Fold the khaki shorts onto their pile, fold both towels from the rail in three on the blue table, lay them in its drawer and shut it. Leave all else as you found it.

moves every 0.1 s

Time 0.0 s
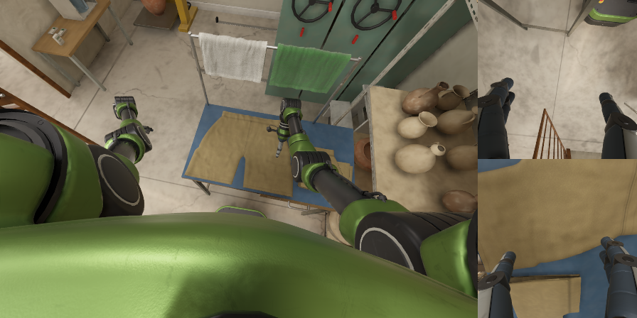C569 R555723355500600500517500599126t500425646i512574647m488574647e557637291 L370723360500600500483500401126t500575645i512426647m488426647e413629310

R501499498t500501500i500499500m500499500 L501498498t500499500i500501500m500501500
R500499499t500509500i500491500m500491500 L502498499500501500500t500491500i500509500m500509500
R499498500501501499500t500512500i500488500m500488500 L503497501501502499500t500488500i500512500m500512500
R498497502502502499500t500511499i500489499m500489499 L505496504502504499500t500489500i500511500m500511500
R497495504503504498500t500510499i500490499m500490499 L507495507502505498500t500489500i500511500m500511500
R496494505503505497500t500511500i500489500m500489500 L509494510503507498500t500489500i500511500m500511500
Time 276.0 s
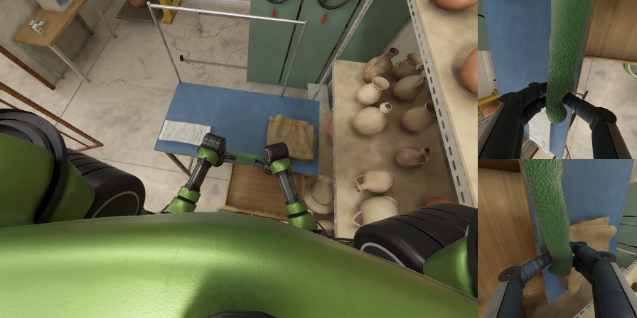C569 R539716327509586551515449584006t500491641i512514646m488515645e557655230 L478716337509586551485552416006t500511642i512487645m488488645e442654245

R524504478 L523504479
R527507478502500500500 L527506478501500499500
R529508480 L529508479501500499500
R530511482 L531511482
R532512484 L532513484501500500500
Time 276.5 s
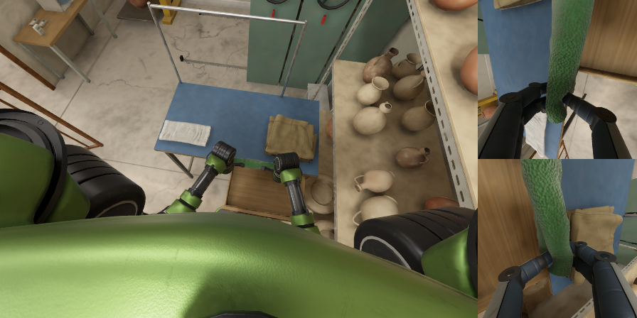C569 R549720319509585552515447584006t500491641i512514646m488515645e557653221 L489720330509585552485553416006t500511642i512487645m488488645e439654244

R533515486501500499500 L533515486501500500500
R534518487 L534518487
R533521488 L533521489
R531524489 L531523490501500499500
R527525491 L526526492
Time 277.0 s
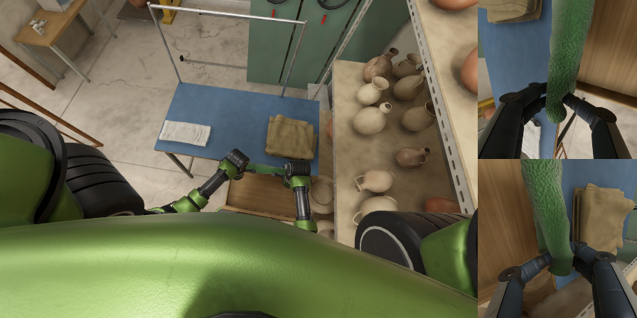C569 R561726315509585553515447583006t500491641i512514646m488515645e554652216 L500726326508584553485554417006t500510642i512487645m488488645e440654249

R522527494501500499500 L521527494
R517529496 L517530495
R513531497 L513531496
R510531497 L510531497
R507528497501500500500 L506528498
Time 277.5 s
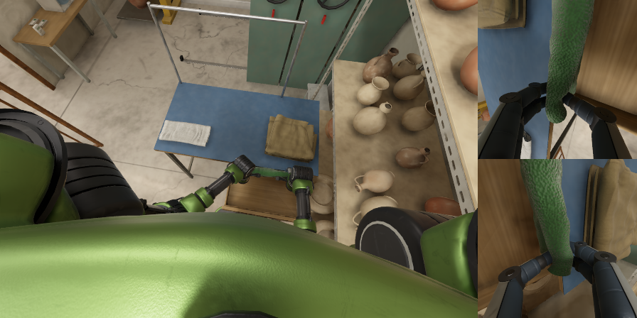C569 R568739313510584553514446583006t500491641i512514646m488515646e552653218 L508739324509584553486554417006t500510642i512487645m488488645e444655254

R504522498 L504522499
R502516499 L501516499501500500500
L500509499
R500504499 L500504499
hold
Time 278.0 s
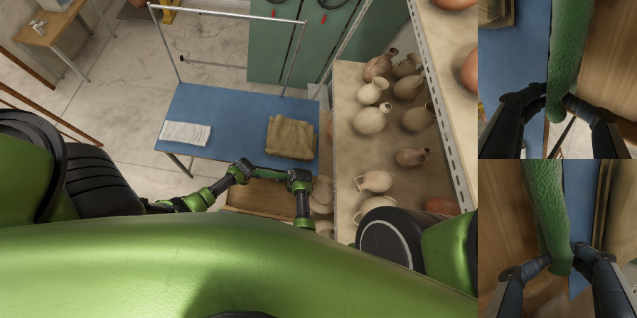C569 R569744313509584554514445582006t500491641i512515646m488515646e552653220 L508744324509584554486555417006t500510642i512487645m488488645e446655256

L500500499
hold
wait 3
R500502499 L499502499
R500505499 L500504499
R500509499501500500500 L500508499501500499500
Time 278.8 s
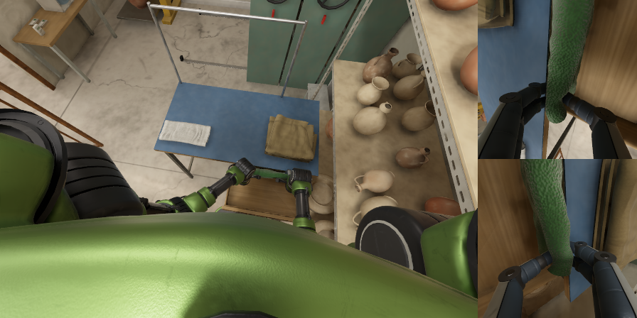C569 R569745313510584554514445582006t500491641i512515646m488515646e552653220 L509745324509584554486555418006t500510642i512487645m488488645e446655256

R500512498502500500500 L500512498
R500516498 L499517498502500499500
R500518497503500500500t500515493 L500519497503500500500
R500520496503500499500 L499520496504500500500
R499520495504500499500 L499520494504500500500
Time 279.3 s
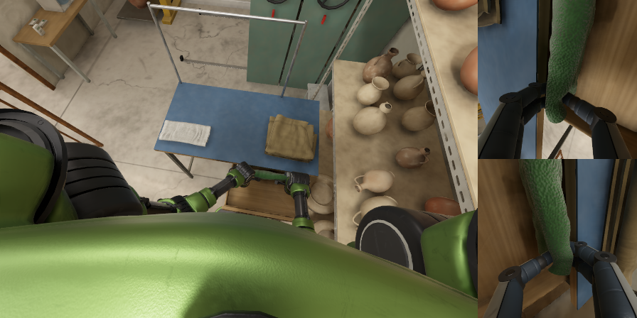C569 R569752312510582556514443581006t500491641i512515646m488515646e552654221 L509752323509582557486557419006t500510642i512487645m488487645e448655257

R499519492505500499500i500483493 L498519492504500499500
R498517489505500499500 L498518489505500499500
R497516486505500499500t500515493 L497516487505500499500
R497516484505500499500 L497516484505500499500
R497516483504500499500 L497516483504500499500
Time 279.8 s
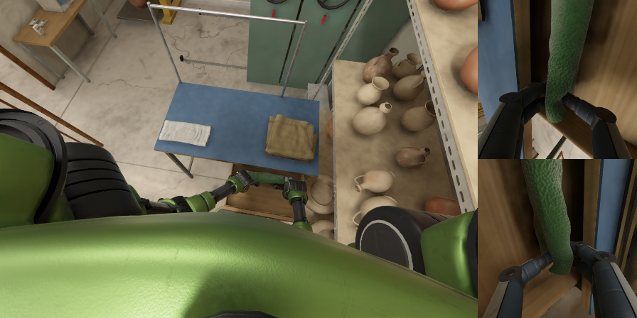C569 R568759309511578561513438577006t500492641i512515646m488515646e552653220 L508759319510578562487562423006t500510642i512487645m488487645e448655257

R497516482504500500500 L496516482503500499500
R497516481503500500500t500515493 L496516481503500499500i500517493
R497516480503500500500 L496516480
R496514479503500499500 L496515479503501500500
R496513479 L496513479
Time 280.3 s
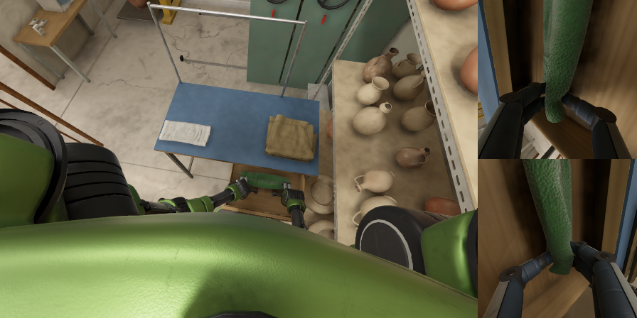C569 R567765301511576565513435574006t500492641i512515646m488515646e551653217 L507765312511576565487566426006t500510642i512487646m488487645e447655256

R496510480502500500500 L496510481502500500500
R497508482502500500500 L496508483501500499500
R498505486 L497505486501500499500
R498503489 L498503489
hold
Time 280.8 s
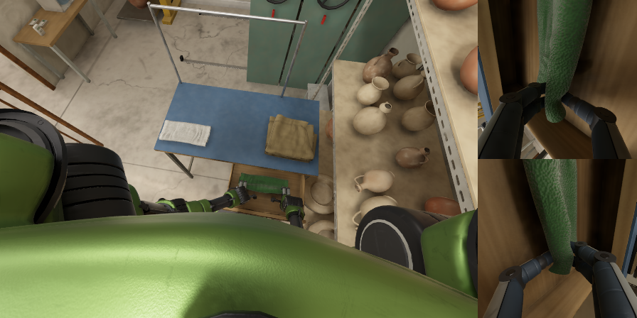C569 R566768296511574566513433573006t500492641i512515646m488515646e550652214 L506768306511574566487567427006t500510642i512487646m488487645e446655256

hold
hold
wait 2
R500500499499500500500t500509497i500488495m500487495 L499500499t500489495i500512495m500511495
Rt500495502i500499499m500499499 L499500499499500500500t500503501i500500499m500499499
R500499499498500500500t500488504i500504500m500504500 L499500499498500500500t500510503i500495501m500494501
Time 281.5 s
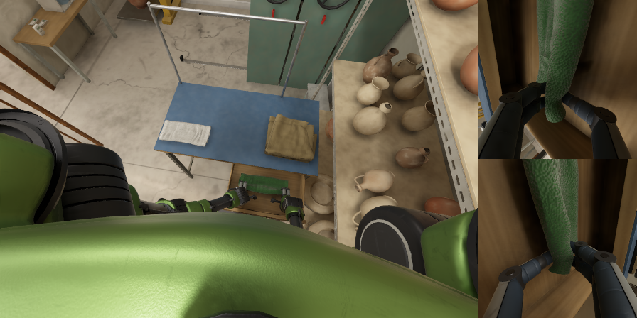C569 R566768295511575565513434574008t500490642i512516646m488516646e550652214 L506768306511575566487567427008t500511643i512486646m488486646e445655256

R500499498497500500500t500482504i500510500m500510500 L500500498497500501500t500517503i500488501m500487501
R499499497496500501500t500487503i500507501m500507501 L500500497496500501500t500512502i500492501m500492501
R499499496496500501500t500487501i500510500m500510500 L500499496496500501500t500513501i500489500m500490500
R499499495495500501500t500496500i500504500m500504500 L499499495495500501500t500504500i500496500m500496500
R499499494494500501500t500497500i500505500m500505500 L498499494494500501500t500503500i500495500m500495500
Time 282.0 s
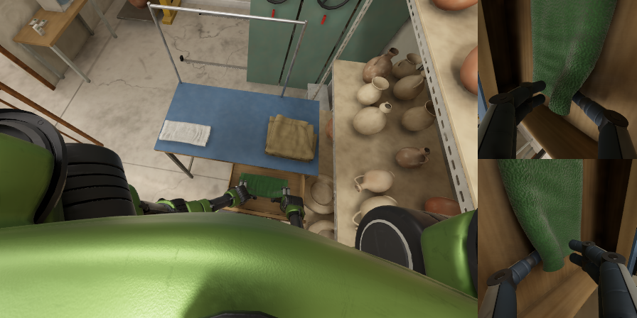C569 R566768294511578562514437577039t500470646i512527647m488527646e550652214 L505768304511578562486563423039t500530646i512473647m488473646e445655256

R498499492493500501500 L498499492493500501500i500498500m500498500
R498499491493500501500i500502500m500502500 L498499491493500501500
R498500490494500501500 L498499490494500501500
R498500489494500501500 L498499489494500501500
R498499488495500501500 L498499488495500501500
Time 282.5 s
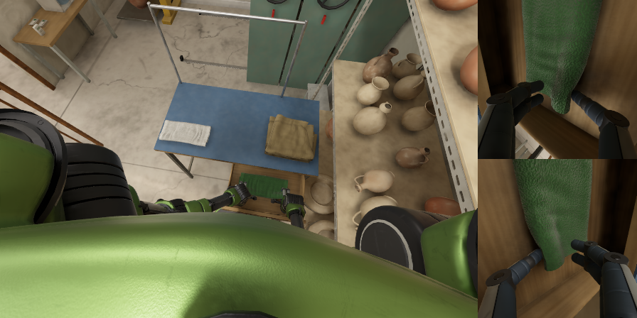C569 R565768291510583555514444581042t500470646i512529647m488529646e550652214 L505768301510583556485556419041t500530646i512471647m488472647e445655255

R498498487495500501500 L498499487495500501500
R498498487495500501500 L498499487495500501500
R498498488495500501500 L498498488495500501500
R498497490495500500500 L498497490495500500500
R498493491496500500500 L498492492496500500500
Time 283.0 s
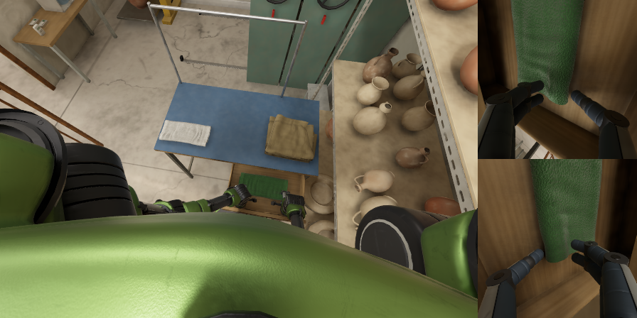C569 R564768286508587549515450585042t500470646i512529647m488529646e550651212 L504768296508587549485550415041t500530646i512471647m488471647e443655255

R498488493496500500500 L498488493496500500500
R499483495496500501500 L499483495496500501500
R499479498 L499479497
R498475500497500501500 L499475500497500501500
R497472502 L497472503
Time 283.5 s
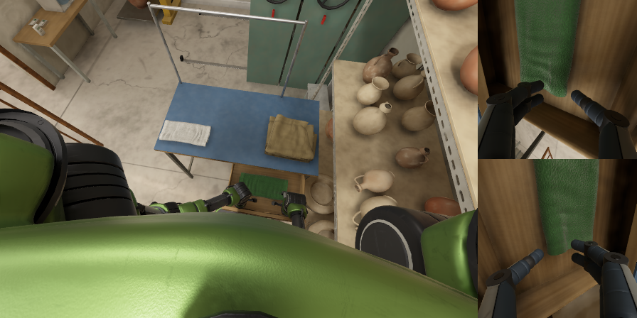C569 R564761284508589545516455588042t500470646i512529647m488529646e549650208 L504761295508589545484546412041t500530646i512471647m488471647e439655252

R496468506498500500500 L495469506497500500500
R494467509498500500500 L494467509
R493466511497500500500 L493466511498500500500
R492467512t500499500i500501500m500501500 L492467512498500501500t500501500i500499500m500499500
R491470514498500500500 L491470513498500501500
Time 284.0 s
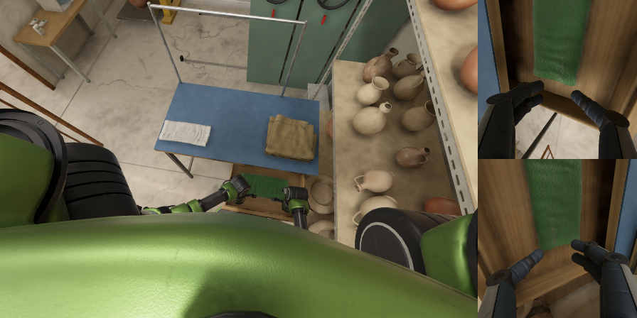C569 R562749287507591542516458589042t500470646i512529647m488529646e551649205 L502749298508591542484542411042t500530646i512471647m488471647e434654249

R490474514498500501500t500498500i500502500m500502500 L490474514498499501500t500502500i500498500m500498500
R488477516498500501500 L489477515498499500500m500498500
R487479517498500501500t500498500i500502500m500502500 L487480517498499500500t500502500i500498500m500497500
R484481519498500500500 L485481519498500500500i500498500m500498500
R482482520498500500500t500498500i500502500m500502500 L482482521t500502500i500498500m500498500
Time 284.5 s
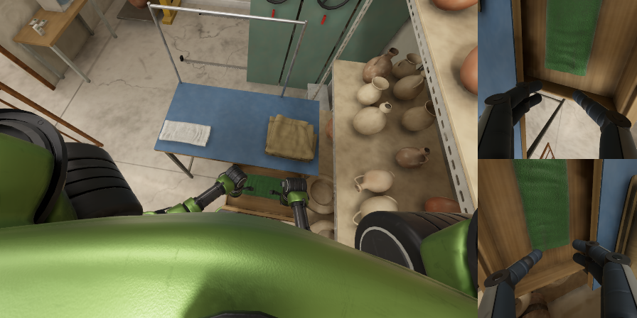C569 R557740293507592539516460590047t500468646i512531647m488531646e554650207 L497740304507592539485539409046t500532646i512469647m488468647e434653245

R480483523498500500500 L480483522499500501500i500498500
R478483524t500498500i500502500m500502500 L477484524499500501500t500502500i500498500m500498500
R475485526498500501500 L475485526498500501500t500502500i500498500
R473486527t500498500i500502500m500502500 L473486528t500502500i500498500m500498500
R472487529498500501500i500502500 L472487529498500501500t500502500i500498500m500498500
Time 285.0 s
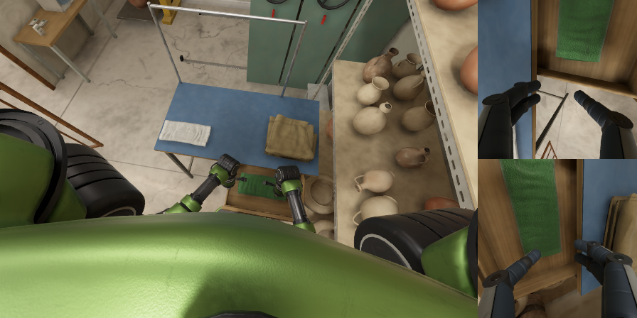C569 R549733303507593537516462591051t500465646i512533647m488533646e558652216 L489734314507593536484537408051t500535646i512466647m488467646e436654243

R471489530498499501500t500498500i500503500m500503500 L471489530t500502500i500498500m500498500
R471491529i500502500m500502500 L472490529499500501500i500498500m500498500
R473493527498500500500t500497500i500502500m500502500 L474493526t500502500i500498500m500498500
R477495523 L477495522499500501500i500498500m500498500
R480496519499500500500i500502500m500502500 L480496519t500502500i500498500m500497500
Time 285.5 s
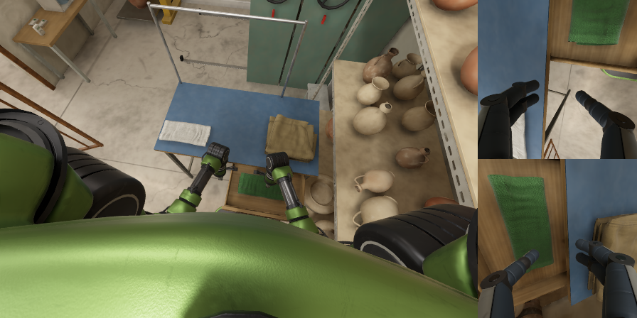C569 R538730314507594534516465592057t500462646i512536647m488536646e557655229 L478730324506594535484535408056t500537645i512464647m488464646e441654245

R485497514i500502500 L485497515t500502500i500498500m500498500
R489498510t500499500 L488498510
R493499506 L493499506
hold
R499499501
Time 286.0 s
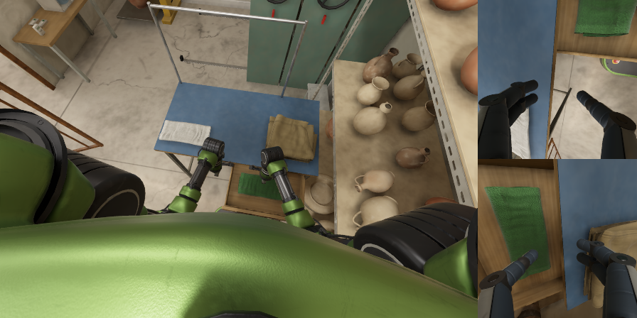C569 R534730318506594534516465592059t500461646i512538646m488537646e556655234 L474730329506594534483535408059t500539645i512462647m488462646e443654247

hold
hold
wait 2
B501505500
B502513500
B504524500
